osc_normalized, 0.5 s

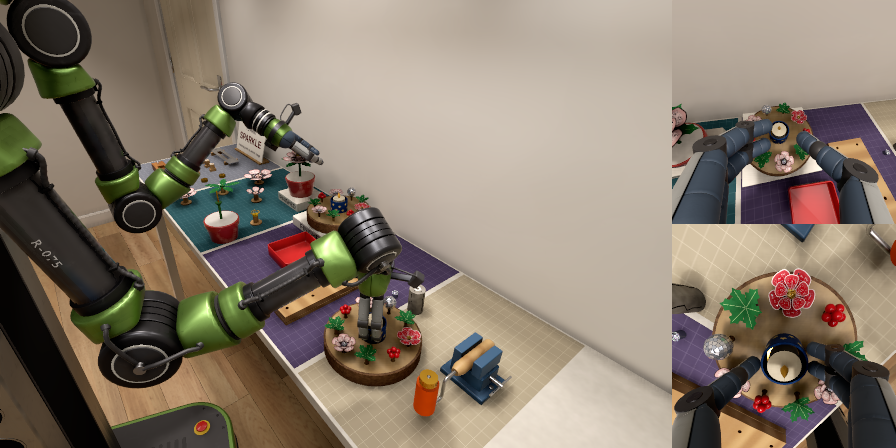R 550 -195 64, 2 -2 -100, -54 -84 1, 50, tips 0 -34 145, 12 33 147, -12 33 147. L 576 248 232, 76 4 -64, 6 -100 0, 26, tips 0 22 146, 12 -21 147, -12 -21 146. Base. Camera 301 -690 597, 29 81 -50, 94 -34 -1

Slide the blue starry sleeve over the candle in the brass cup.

[-0.008, 0.017, 0.268, 0.000, 0.000, 0.000, 0.20, 0.000, 0.000, 0.000, 0.000, 0.000, 0.000, 0.000, 0.000, 0.000, 0.000, 0.000, 0.000, 0.000, 0.000, 0.000, 0.58, 0.000, 0.000, 0.000, 0.000, 0.000, 0.000, 0.000, 0.000, 0.000, 0.000, 0.000, 0.000]
